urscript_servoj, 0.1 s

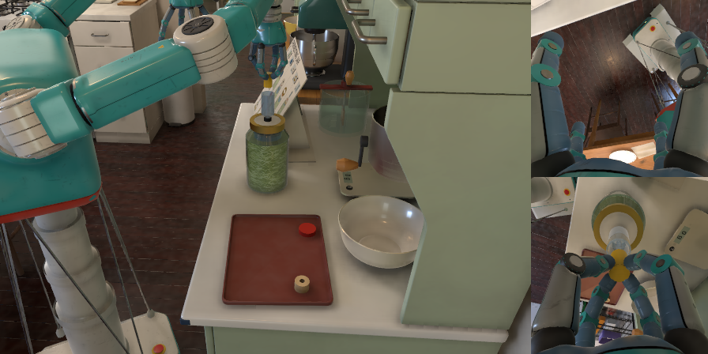R joints 104 31 -69 55 99 -106 99, 552 -115 1176, 0 -1 -100, 62 -79 1, 15, tips 0 -16 122, 15 0 122, 0 13 122, -13 0 122. L joints 119 45 -79 87 -58 98 -21, 420 91 1231, 0 0 -100, 0 -100 0, 126, tips 0 73 123, 73 0 123, 0 -73 123, -73 0 123. Torso joints 475. Base. Camera 116 -1025 1530, 36 76 -54, 91 -43 0
servoj([1.8201, 0.5482, -1.1963, 0.9576, 1.7322, -1.8419, 1.7302]) # right
rq_move(224) # right
set_thumb([0.000, -0.016, 0.122]) # right
set_index([0.015, 0.000, 0.122]) # right
set_middle([0.000, 0.013, 0.122]) # right
set_ring([-0.013, 0.000, 0.122]) # right
servoj([2.0768, 0.7868, -1.3856, 1.5172, -1.0068, 1.7055, -0.3666]) # left
rq_move(0) # left
set_thumb([0.000, 0.073, 0.123]) # left
set_index([0.073, 0.000, 0.123]) # left
set_middle([0.000, -0.073, 0.123]) # left
set_ring([-0.073, 0.000, 0.123]) # left
set_torso([0.475])
set_base([0.000, 0.000, 0.0000])

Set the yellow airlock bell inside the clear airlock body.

servoj([1.7794, 0.5605, -1.1974, 1.0132, 1.7187, -1.8105, 1.7569]) # right
rq_move(254) # right
set_thumb([0.000, -0.007, 0.118]) # right
set_index([0.001, 0.000, 0.115]) # right
set_middle([0.000, 0.000, 0.115]) # right
set_ring([0.000, 0.000, 0.115]) # right
servoj([2.0765, 0.7863, -1.3858, 1.5161, -1.0070, 1.7056, -0.3673]) # left
set_base([0.000, 0.000, -0.0001])
